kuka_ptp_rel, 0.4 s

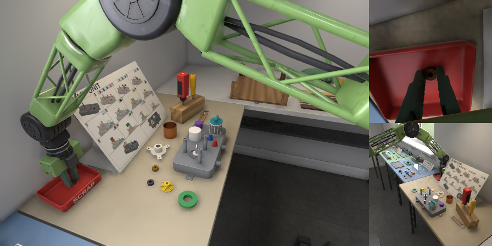R joints -21 66 70 0 44 -1, 998 354 4, 0 0 -100, 37 -93 0, 21. Torso joints 761. Camera 387 480 546, 56 -63 -53, -75 -66 -2

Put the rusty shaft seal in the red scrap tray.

GRIP(30.8)
